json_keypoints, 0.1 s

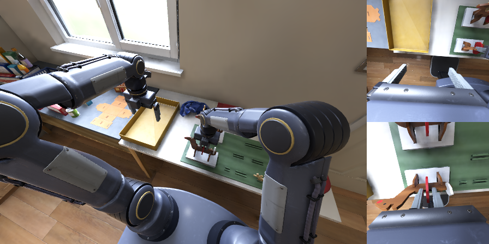R 406 49 129, -1 0 -100, 1 -100 0, 22. L 358 320 315, 0 0 -100, 0 -100 0, 110. Base. Camera 44 28 746, 60 22 -77, 35 -94 0
{"right": {"points": [406.9, 49.0, 249.1, 406.0, 69.7, 129.1, 406.5, 27.9, 129.2]}, "left": {"points": [358.4, 320.7, 434.6, 358.2, 255.5, 314.7, 358.2, 385.5, 314.5]}, "base": [0.0, 0.0, 0.000]}

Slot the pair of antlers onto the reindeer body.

{"right": {"points": [407.0, 49.6, 260.5, 406.1, 70.3, 140.5, 406.6, 28.5, 140.6]}, "left": {"points": [358.3, 320.5, 434.5, 358.2, 255.5, 314.6, 358.2, 385.5, 314.5]}, "base": [-0.1, -0.1, 0.000]}
